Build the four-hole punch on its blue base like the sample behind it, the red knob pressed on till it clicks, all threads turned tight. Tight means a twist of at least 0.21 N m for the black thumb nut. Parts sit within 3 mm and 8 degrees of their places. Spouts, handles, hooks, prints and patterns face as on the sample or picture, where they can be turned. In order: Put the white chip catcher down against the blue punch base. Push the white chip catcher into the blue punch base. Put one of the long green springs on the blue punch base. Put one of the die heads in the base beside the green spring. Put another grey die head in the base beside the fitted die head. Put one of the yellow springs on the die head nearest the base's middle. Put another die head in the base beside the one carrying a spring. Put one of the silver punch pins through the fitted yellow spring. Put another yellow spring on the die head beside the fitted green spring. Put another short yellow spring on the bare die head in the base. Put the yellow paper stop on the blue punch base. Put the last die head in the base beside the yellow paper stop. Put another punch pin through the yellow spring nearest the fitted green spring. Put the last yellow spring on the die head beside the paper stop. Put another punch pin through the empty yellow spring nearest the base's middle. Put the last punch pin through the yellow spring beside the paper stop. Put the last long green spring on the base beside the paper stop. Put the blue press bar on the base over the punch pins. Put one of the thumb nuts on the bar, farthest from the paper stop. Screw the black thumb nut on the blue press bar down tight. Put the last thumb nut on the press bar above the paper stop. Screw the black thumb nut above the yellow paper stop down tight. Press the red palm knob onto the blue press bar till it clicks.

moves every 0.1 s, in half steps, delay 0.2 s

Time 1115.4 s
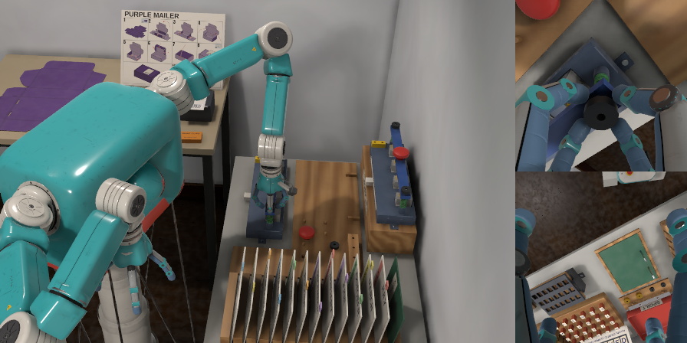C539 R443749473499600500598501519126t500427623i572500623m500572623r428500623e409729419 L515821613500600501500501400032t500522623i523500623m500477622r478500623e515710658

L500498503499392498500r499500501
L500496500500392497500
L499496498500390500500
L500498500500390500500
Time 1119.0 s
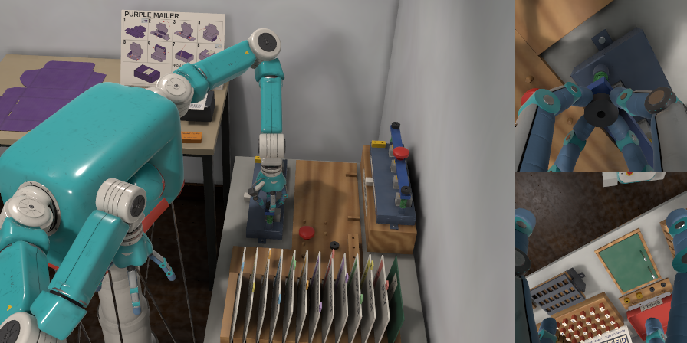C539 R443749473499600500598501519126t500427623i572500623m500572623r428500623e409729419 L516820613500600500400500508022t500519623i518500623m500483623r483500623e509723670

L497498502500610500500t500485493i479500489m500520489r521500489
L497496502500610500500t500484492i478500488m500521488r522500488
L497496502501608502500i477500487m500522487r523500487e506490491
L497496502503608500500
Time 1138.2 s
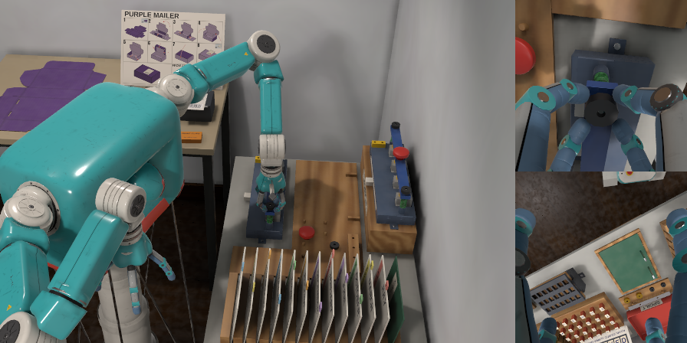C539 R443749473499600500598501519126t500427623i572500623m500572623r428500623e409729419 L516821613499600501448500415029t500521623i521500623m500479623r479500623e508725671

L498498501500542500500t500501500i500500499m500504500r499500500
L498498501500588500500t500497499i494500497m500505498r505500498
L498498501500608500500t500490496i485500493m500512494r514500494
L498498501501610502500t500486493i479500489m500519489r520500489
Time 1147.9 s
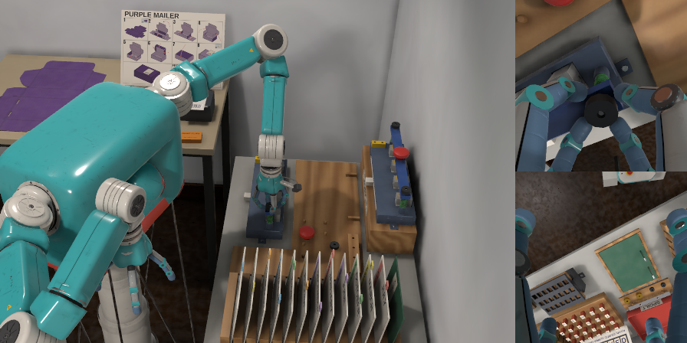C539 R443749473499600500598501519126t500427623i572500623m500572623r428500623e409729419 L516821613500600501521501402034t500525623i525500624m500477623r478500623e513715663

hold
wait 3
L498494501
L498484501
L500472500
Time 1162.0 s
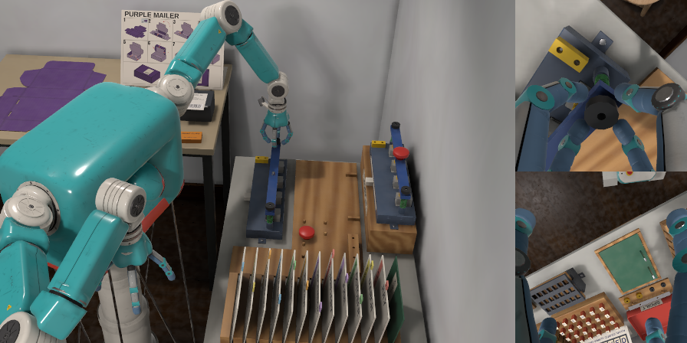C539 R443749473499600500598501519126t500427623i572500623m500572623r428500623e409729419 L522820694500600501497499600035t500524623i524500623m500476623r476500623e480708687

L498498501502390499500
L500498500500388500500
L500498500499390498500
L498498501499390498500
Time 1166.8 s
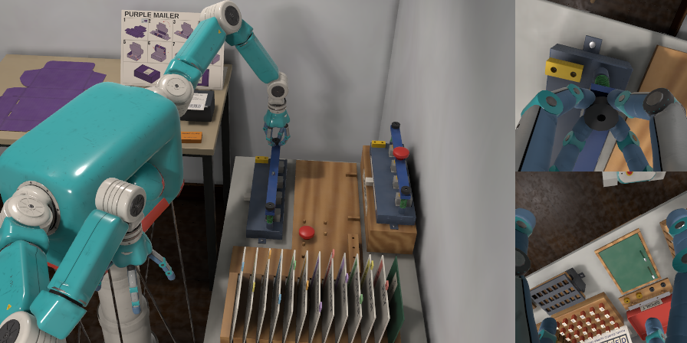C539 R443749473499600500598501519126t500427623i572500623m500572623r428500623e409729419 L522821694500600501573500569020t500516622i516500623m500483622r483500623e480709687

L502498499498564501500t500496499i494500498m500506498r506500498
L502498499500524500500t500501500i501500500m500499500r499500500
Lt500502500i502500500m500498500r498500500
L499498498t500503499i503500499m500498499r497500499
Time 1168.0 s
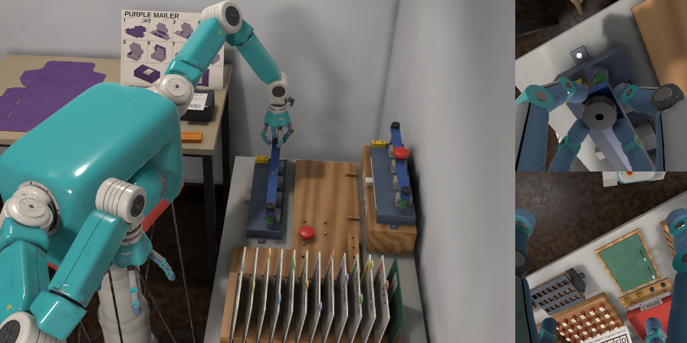C539 R443749473499600500598501519126t500427623i572500623m500572623r428500623e409729419 L523821694499600501592500540034t500524623i524500623m500476623r476500623e481709687

L498498501499390498500
L498498501499388498500
L500498500500390500500
L500498500500392500500
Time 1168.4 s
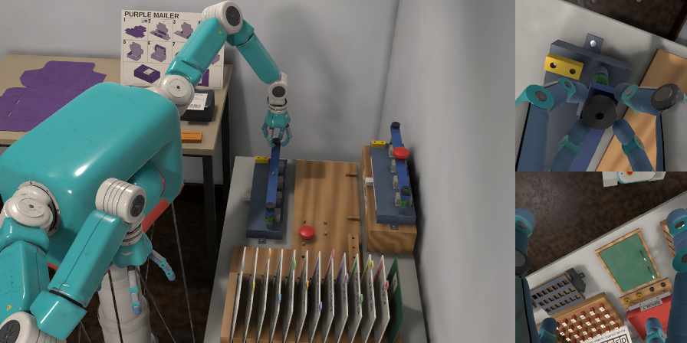C539 R443749473499600500598501519126t500427623i572500623m500572623r428500623e409729419 L523821694499600501532500595034t500524623i524500623m500476623r476500623e481708687

L498498501502392499500
L498498501502390499500
L497496500500390500500
L499498498499390498500
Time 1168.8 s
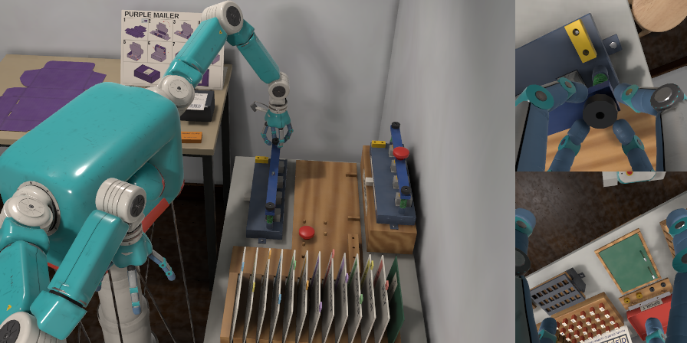C539 R443749473499600500598501519126t500427623i572500623m500572623r428500623e409729419 L523821694499600501451499587034t500524623i524500623m500476623r476500623e481708687

L500498500500390497500
L500498500500390500500
L498498501500390500500
L500498500502390499500
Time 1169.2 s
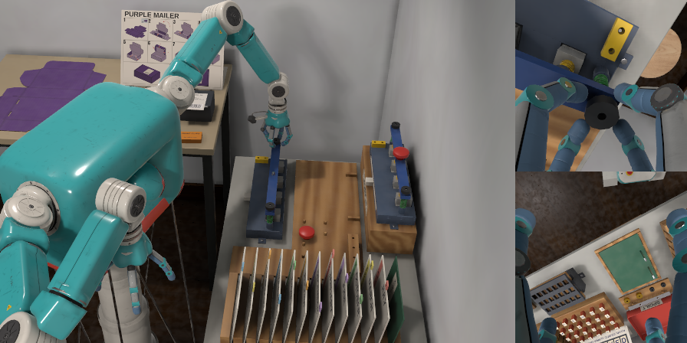C539 R443749473499600500598501519126t500427623i572500623m500572623r428500623e409729419 L523821694500600501402499522034t500524623i524500623m500476623r476500623e481708687

L498498501502390499500
L500498500499390498500
L500498500499390498500
L500498500500390497500
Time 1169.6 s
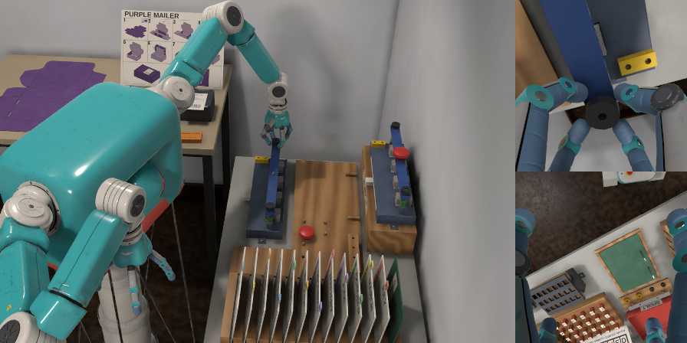C539 R443749473499600500598501519126t500427623i572500623m500572623r428500623e409729419 L523821694499600501418500442034t500524623i524500623m500476623r476500623e481708687

L497498500502390499500e495502504
L497496500500390500500
L500496500499390498500
L497498502500390500500
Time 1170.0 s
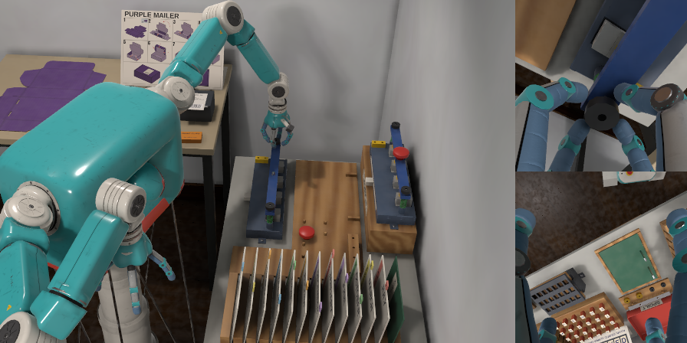C539 R443749473499600500598501519126t500427623i572500623m500572623r428500623e409729419 L523821694499600501488501401034t500524623i524500623m500476623r476500623e481708687

L500498500502390499500
L498498501502390499500t500495500i495500500m500504500r504500500
L500498500499390498500
L498498501499400498500t500495500i495500500m500504500r505500500
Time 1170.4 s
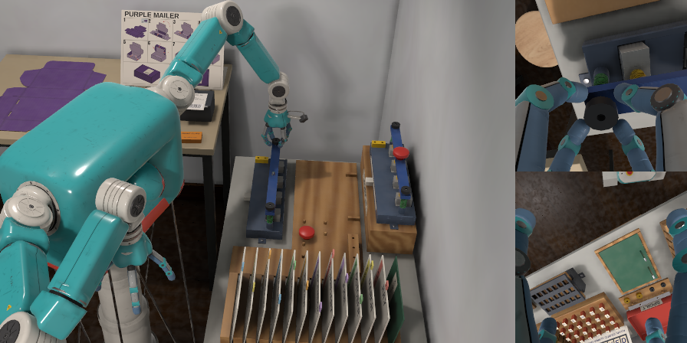C539 R443749473499600500598501519126t500427623i572500623m500572623r428500623e409729419 L523821694499600501565501424034t500524623i524500623m500476623r476500623e481708687

L500498500500442500500t500495500i495500500m500504500r505500500
L500498500500492500500i495500500m500499500r505500500
L500498500500548500500t500496498i494500498m500505498r505500498
L498498501500588500500t500491495i486500493m500515493r514500493
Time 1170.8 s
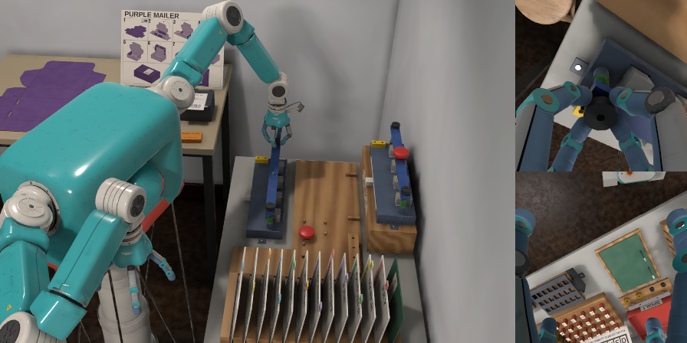C539 R443749473499600500598501519126t500427623i572500623m500572623r428500623e409729419 L523821694499600501596501471025t500518624i519500624m500480623r480500624e481708687

L498500501501606502500t500486491i479500487m500523488r521500487
L498498501500610500500t500485492i479500487m500522488r522500487
L498496501500610500500t500486492i480500488r521500488
L498496501500608500500
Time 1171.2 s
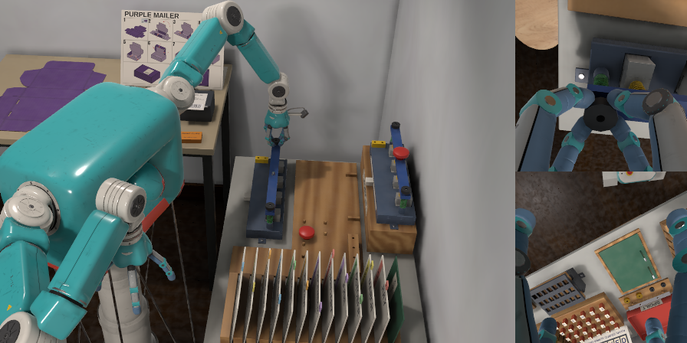C539 R443749473499600500598501519126t500427623i572500623m500572623r428500623e409729419 L523821694499600501558501419021t500516622i516500622m500482622r482500622e481708687

L498496501500608500500
L500496503500608500500
L500496503501610502500
L501496502501608502500
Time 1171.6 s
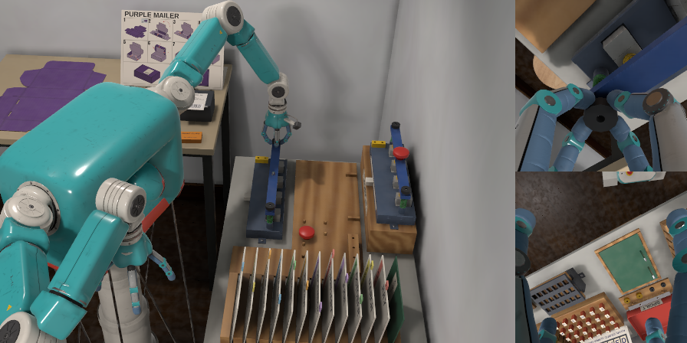C539 R443749473499600500598501519126t500427623i572500623m500572623r428500623e409729419 L523821694500600501479501402021t500516622i516500622m500482622r482500622e481708687

L501496502498610501500
L501496502498610501500
L501496502500608500500
L501496502500608500500
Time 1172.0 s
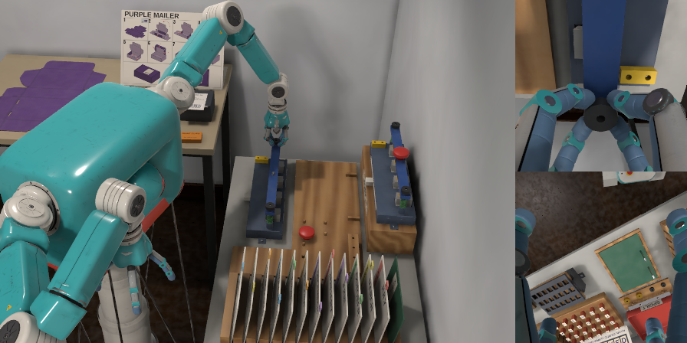C539 R443749473499600500598501519126t500427623i572500623m500572623r428500623e409729419 L522821694499600501414500449020t500516622i516500622m500482622r482500622e481708687

L503496500500608500500e495504504
L503496500500610500500
L503496500500610500500
L503496500500610500500
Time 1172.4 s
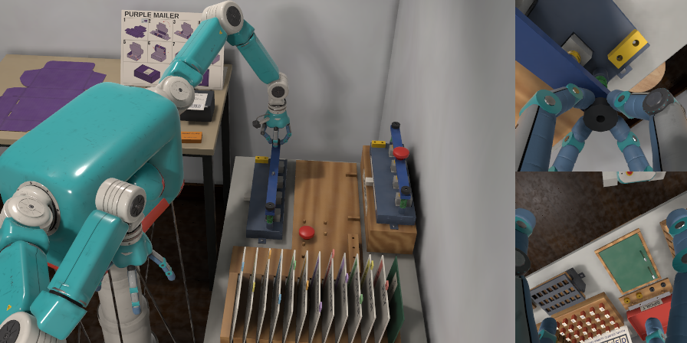C539 R443749473499600500598501519126t500427623i572500623m500572623r428500623e409729419 L522821694499600501404499528020t500516622i516500622m500482622r482500622e481709687

L503496500500608500500
L502496499500608500500
L502496499500610500500
L502496499501608502500
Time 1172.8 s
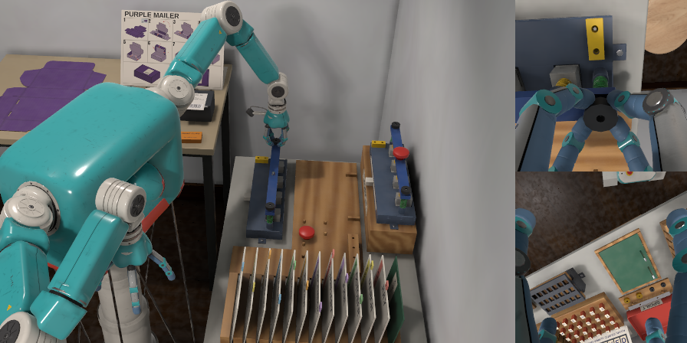C539 R443749473499600500598501519126t500427623i572500623m500572623r428500623e409729419 L522821694500600501456499590020t500516622i516500622m500482622r483500622e481708687

L502496499501610502500
L502496499498610501500
L500496497498608501500
L500496497500608500500
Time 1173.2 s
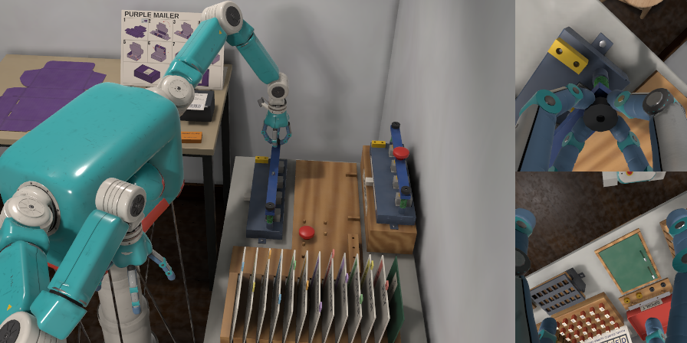C539 R443749473499600500598501519126t500427623i572500623m500572623r428500623e409729419 L523821694499600501537499593020t500516622i516500622m500482622r483500622e481709687

L499496498500608500500
L499496498500598500500t500491496i485499493m500515493r515499493
L499496498500560500500t500497499i496500498m500505498r505500498
L499496498500522500500t500501500i501500500m500499500r499500500
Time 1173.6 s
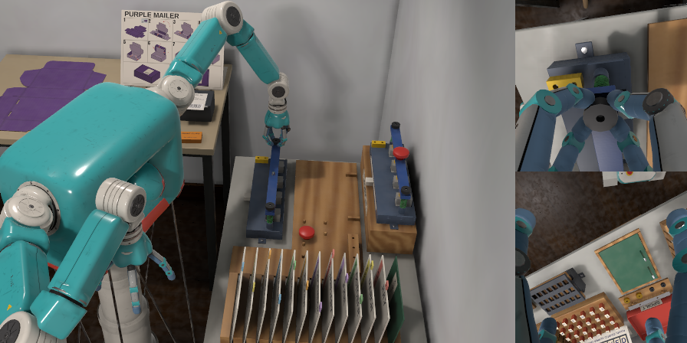C539 R443749473499600500598501519126t500427623i572500623m500572623r428500623e409729419 L523821694500600501593500537021t500516622i517500622m500482622r483500622e481709687

Lt500502500i502500500m500498500r498500500
Lt500503500i503500500m500497500r497500500
L498498501500500500500t500503500m500497500r496500500
L498498501i502500500r497500500
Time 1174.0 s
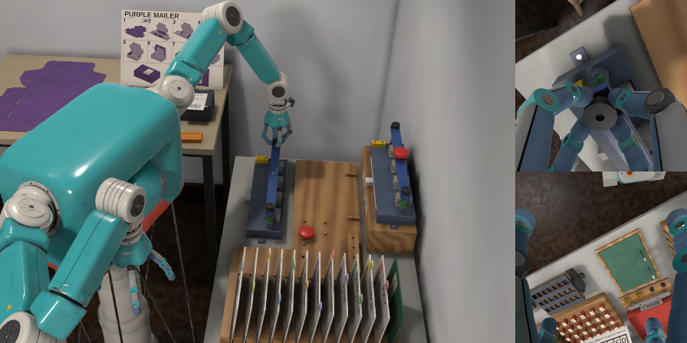C539 R443749473499600500598501519126t500427623i572500623m500572623r428500623e409729419 L523821694500600501598500520025t500518623i520500623m500480623r481500623e481708687

Lt500502500i502500500m500499500
L498498501500490500500t500503500i502500500m500499500r499500500
L498498501500448500500i502500500r499500500
L500498500500408500500i502500500m500499500r499500500
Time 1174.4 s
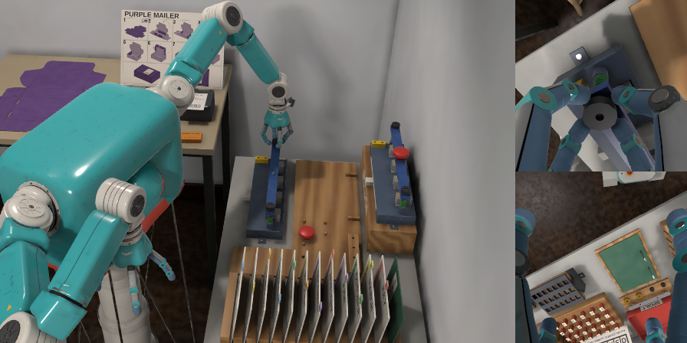C539 R443749473499600500598501519126t500427623i572500623m500572623r428500623e409729419 L523821694500600501598500521031t500522623i522500623m500477623r478500623e481708687

L500498500500394500500
L500498500502390499500r499500500
L498498501502390499500
L500498500499390498500
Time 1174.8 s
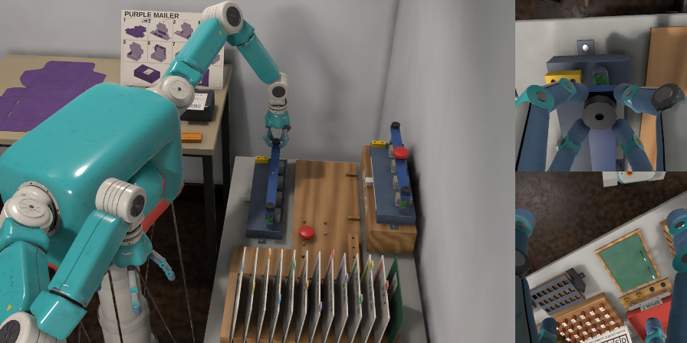C539 R443749473499600500598501519126t500427623i572500623m500572623r428500623e409729419 L523821694499600501564500577034t500524623i524500623m500477623r477500623e481708687

L498498501499388498500
L500496500500390500500
L499496498500390500500
L500498500502392499500
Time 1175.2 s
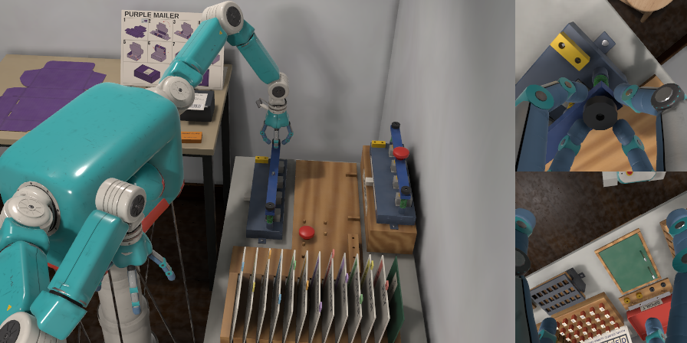C539 R443749473499600500598501519126t500427623i572500623m500572623r428500623e409729419 L523821694499600501485499599034t500524623i524500623m500476623r476500623e481708687

L498498501502390499500
L498498501499390498500
L500498500499390498500
L500498500500390500500
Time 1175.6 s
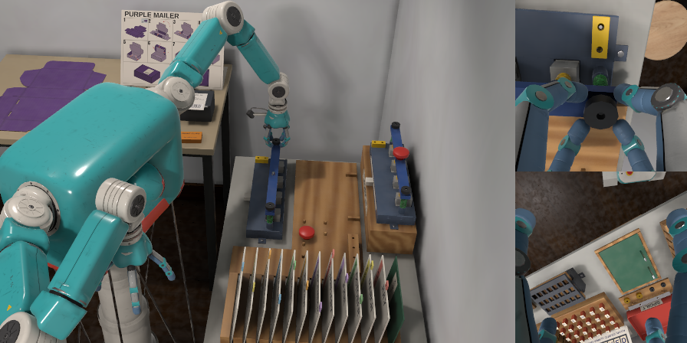C539 R443749473499600500598501519126t500427623i572500623m500572623r428500623e409729419 L523821694499600501417499556034t500524623i524500623m500476623r476500623e481708687

L500498500502392499500
L498498501502390499500
L497496500499390498500
L497496500499390498500
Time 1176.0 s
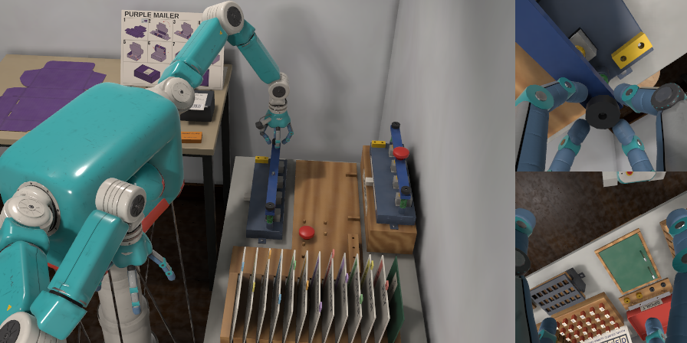C539 R443749473499600500598501519126t500427623i572500623m500572623r428500623e409729419 L523821694499600501403500476034t500524623i524500623m500476623r476500623e482708687

L500498500500390500500
L500498500500390500500
L500498500502390499500
L498498501502390499500
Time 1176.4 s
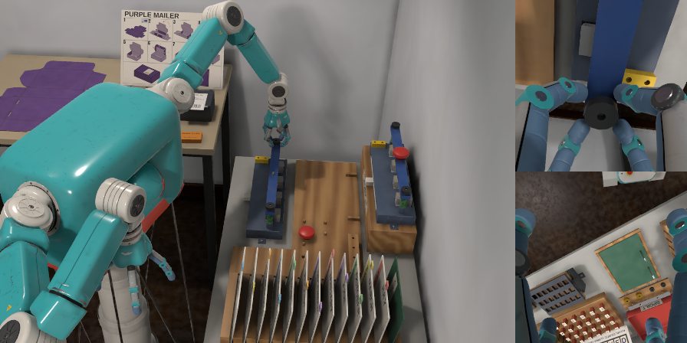C539 R443749473499600500598501519126t500427623i572500623m500572623r428500623e409729419 L523821694499600501453500412034t500524623i524500623m500476623r476500623e482708687

L498498501500390497500
L500498500500392497500
L500498500500392500500
L497498500500390500500t500496500i495500500m500504500r504500500
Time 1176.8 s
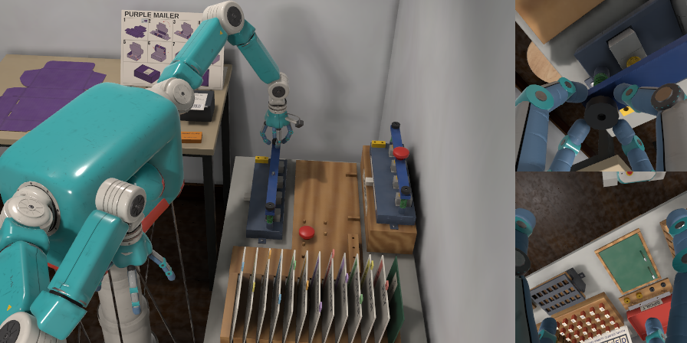C539 R443749473499600500598501519126t500427623i572500623m500572623r428500623e409729419 L523821694500600501534501406034t500524623i524500623m500476623r476500623e482708686

L498498501499390498500
L500496500500400497500t500496500i495500500r504500500
L500498500500440500500t500496500i495500500m500504500r504500500
L500498500500492500500t500496500i495500500m500499500r504500500
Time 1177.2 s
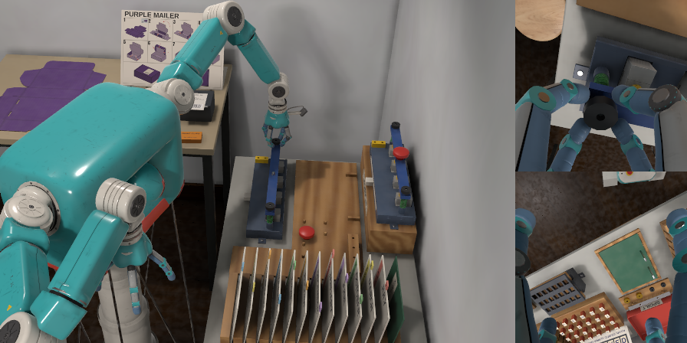C539 R443749473499600500598501519126t500427623i572500623m500572623r428500623e409729419 L523821694500600501592501461028t500520623i520500623m500479623r479500623e482708686

L500498500500548500500t500501500i500500499m500499500r504500500
L497498500500590500500t500496498i493500496m500507497r506500497
L497498500501606502500t500490495i484500492m500517493r514500493
L498498501501608502500t500489495i483500492m500517493r516500492
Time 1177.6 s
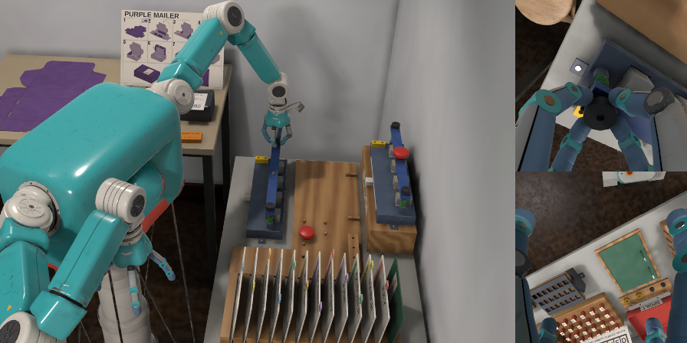C539 R443749473499600500598501519126t500427623i572500623m500572623r428500623e409729419 L523821694500600501588501453027t500519623i519500623m500478623r481500624e482708686

L500498500498608501500m500514494r514500493
L500496500498610501500
L500498500500610500500r514500493
L500498500500610500500e495504504
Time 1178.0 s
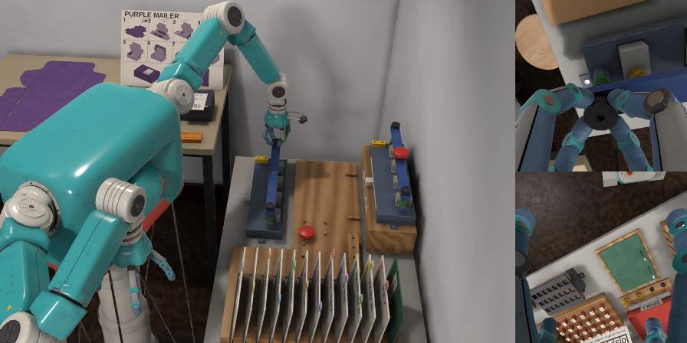C539 R443749473499600500598501519126t500427623i572500623m500572623r428500623e409729419 L523821694499600501526501403021t500517622i517500622m500482622r482500622e482708686

L500496500500608500500
L501498502498608501500
L501498502500610503500t500490495i484500492m500515493r515500492
L500496500501610502500t500488494i482500491m500517492r517500491
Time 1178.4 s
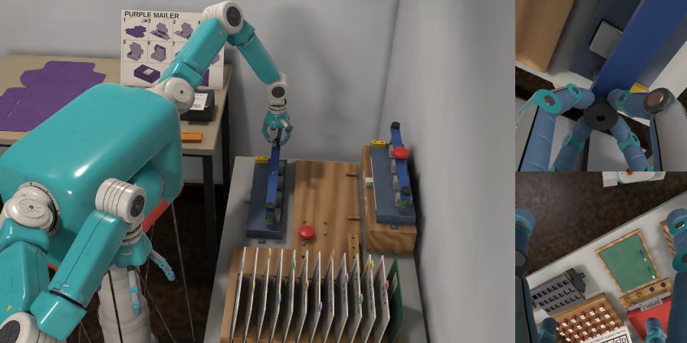C539 R443749473499600500598501519126t500427623i572500623m500572623r428500623e409729419 L522821694500600501446500416021t500517622i517500622m500482622r482500622e481708687

L501498502500608500500t500487493i480501489m500519490r520501489
L501498502500608500500t500486492i479501488m500520489
L500496500500610500500i479501488m500519489
L500496500500608500500i479501488r520501489
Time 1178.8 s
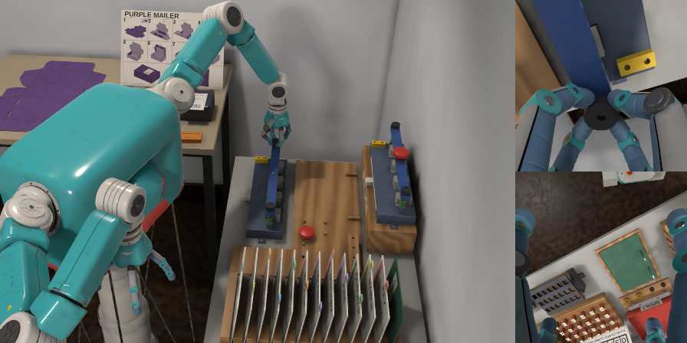C539 R443749473499600500598501519126t500427623i572500623m500572623r428500623e409729419 L522821694499600501401499483021t500517622i517500622m500483622r483500622e481708687

L501498502498608501500
L502496499498608501500
L502496499500608500500
L502498499500610500500
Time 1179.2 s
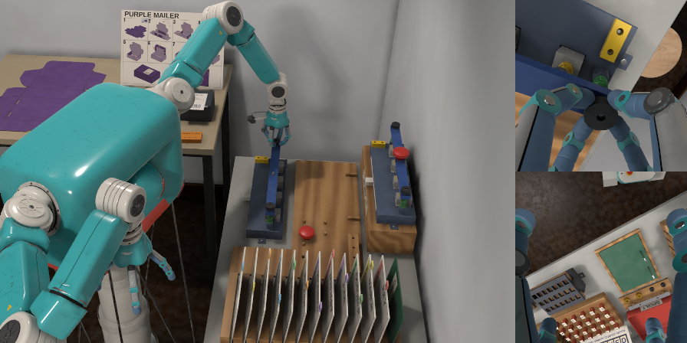C539 R443749473499600500598501519126t500427623i572500623m500572623r428500623e409729419 L522821694499600500420499560020t500517622i517500622m500483622r483500622e481708687

L502496499500610500500
L502496499500610500500i479501488r520501489
L502496499500608500500i479501488r520501489
L500496500500608500500i478501488r519501489
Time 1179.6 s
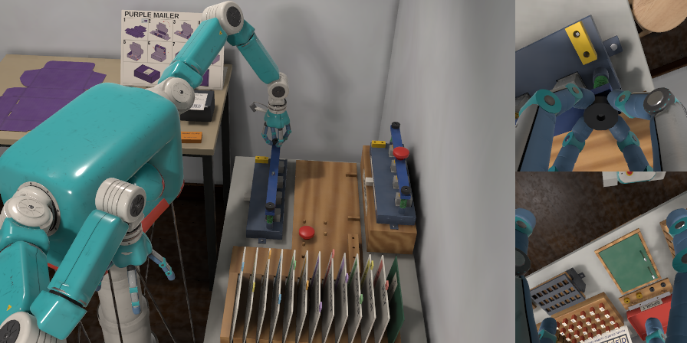C539 R443749473499600500598501519126t500427623i572500623m500572623r428500623e409729419 L522821694499600501491499600020t500517622i517500622m500483622r483500622e481708687

L500496500500610500500i478502488r519502489
L500496500500608500500i479502488r519502489
L499496498500610500500t500491496i485502493m499513494r513502494
L499496498500600500500t500493497i489501495m500509496r509501496
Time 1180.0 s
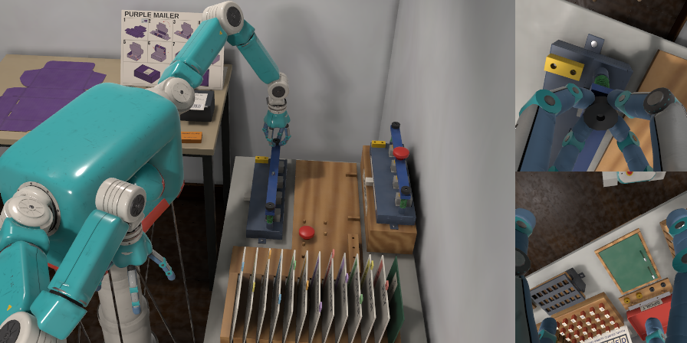C539 R443749473499600500598501519126t500427623i572500623m500572623r428500623e409729419 L523821694499600501567500574020t500516622i517500622m500483622r483500622e481708687

L500498500500560500500t500498499i496500499m500503499r503500499
L500498500500522500500t500501500i501500500m500499500r499500500
Lt500502500i502500500m500498500r498500500
Lt500503500i503500500m500497500r497500500
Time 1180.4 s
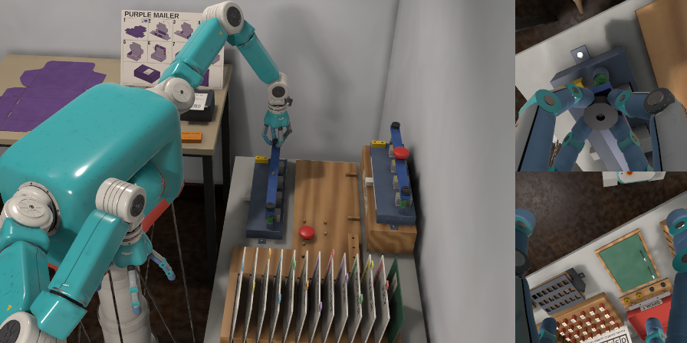C539 R443749473499600500598501519126t500427623i572500623m500572623r428500623e409729419 L523821694500600501597500526023t500517622i518500623m500481622r482500623e481708687

Lt500503500r497500500
Lm500498500
Lt500502500i503500500r498500500
L497498500500490500500t500502500m500498500r498500500
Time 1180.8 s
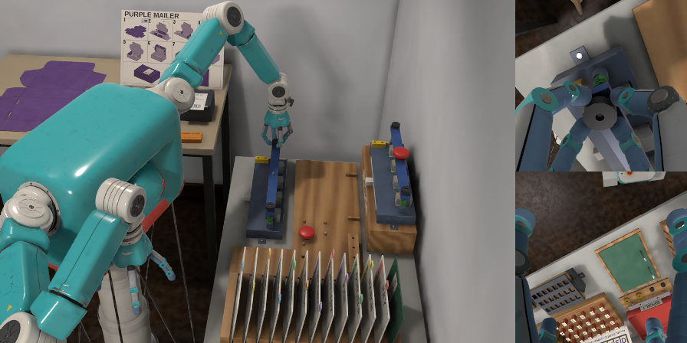C539 R443749473499600500598501519126t500427623i572500623m500572623r428500623e409729419 L523821694500600501597500525029t500521623i521500623m500478623r479500623e481708687

L498498501500450500500t500502500
L498496501500412500500i502500500
L500498500500396500500r499500500
L500498500502394499500
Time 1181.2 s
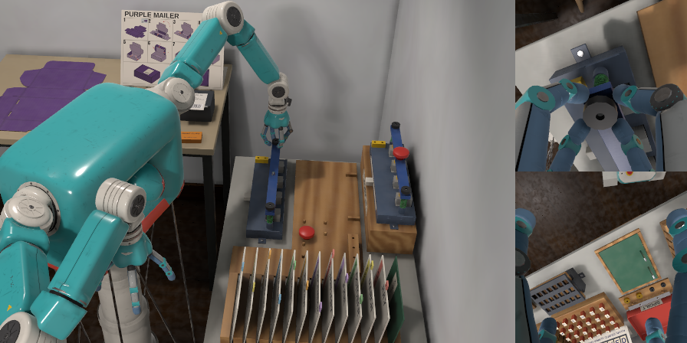C539 R443749473499600500598501519126t500427623i572500623m500572623r428500623e409729419 L523821694500600501587500549033t500523623i523500623m500477623r477500623e481708687

L500498500502394499500
L498496501500392500500t500501500
L498498501499392498500
L500498500500394497500
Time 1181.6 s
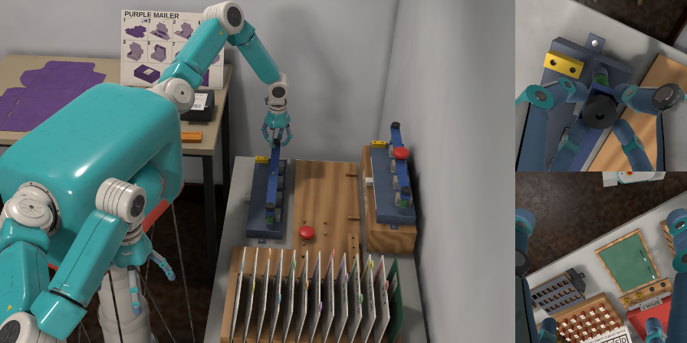C539 R443749473499600500598501519126t500427623i572500623m500572623r428500623e409729419 L523821694499600501525499597034t500523623i524500623m500476623r476500623e482708687

L499498498500394500500
L497498500500392500500
L498498501500394500500
L500496500499394498500
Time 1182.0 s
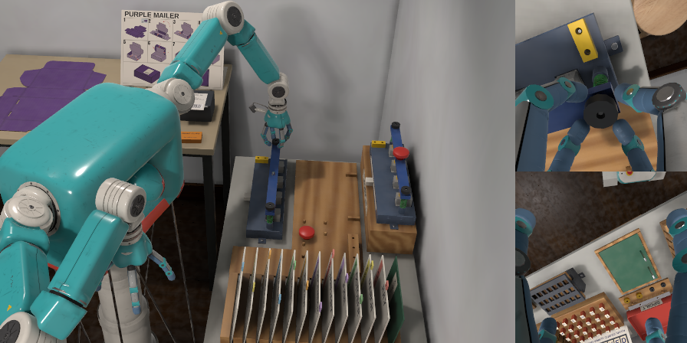C539 R443749473499600500598501519126t500427623i572500623m500572623r428500623e409729419 L523821694499600501447499585035t500524623i524500623m500476623r476500623e482708687

L500498500499392498500
L500498500502392499500
L500498500502394499500
L498498501500394500500
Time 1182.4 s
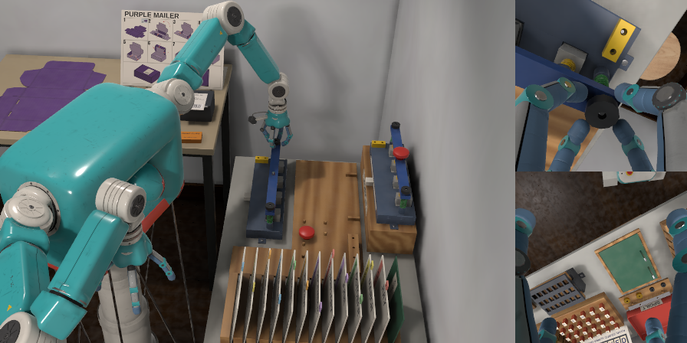C539 R443749473499600500598501519126t500427623i572500623m500572623r428500623e409729419 L523821694500600501402499519035t500524623i524500623m500476623r476500623e482708686

L498498501499394498500
L500498500499392498500
L500496500500394500500
L500498500500394500500
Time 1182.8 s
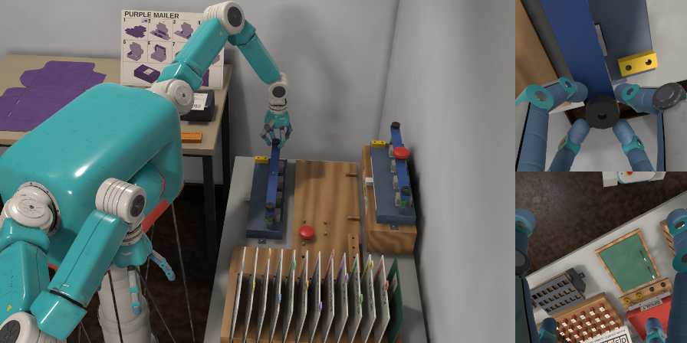C539 R443749473499600500598501519126t500427623i572500623m500572623r428500623e409729419 L523821694500600501419500442035t500524623i524500623m500476623r476500623e482708686

L498498501502392499500
L498498501502392499500
L500496500499394498500
L497498500499394498500
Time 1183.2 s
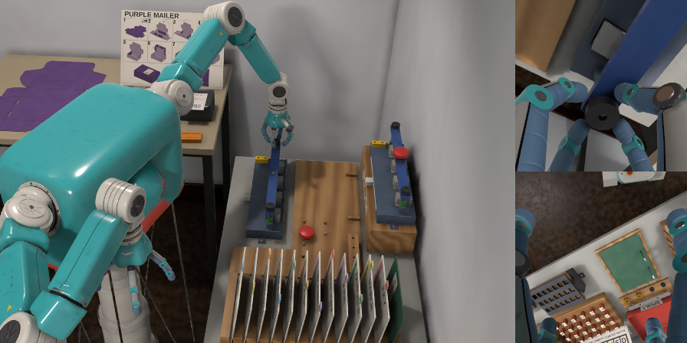C539 R443749473499600500598501519126t500427623i572500623m500572623r428500623e409729419 L523821694499600501486501401035t500524623i524500623m500476623r476500623e482708686

L498498501502392499500
L500498500502394499500t500496500i495500500m500504500r504500500
L499498498500394500500
L499498498499404498500t500496500i495500500r504500500
